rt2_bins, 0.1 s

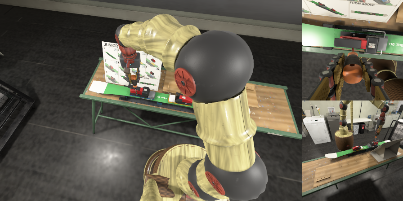R 480 364 249, -2 0 -100, 9 -100 0, 31. Base. Camera 39 204 867, 46 6 -89, 14 -99 0

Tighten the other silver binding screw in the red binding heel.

0 128 128 128 128 128 84 213 128 128 128
